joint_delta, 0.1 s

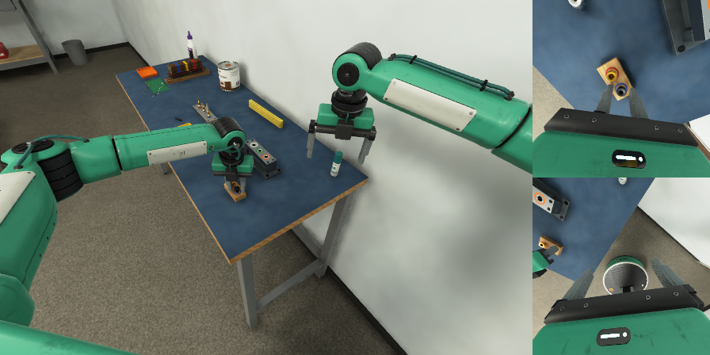R joints 90 22 -83 86 89 -97 64, 633 -57 233, 0 0 -100, 0 -100 0, 110. L joints 74 37 -88 87 -105 80 -123, 656 211 41, 6 0 -100, 11 -99 0, 30. Torso joints 637. Camera 137 16 631, 69 13 -71, 19 -98 0

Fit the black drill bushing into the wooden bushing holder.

L501501501502501501501500
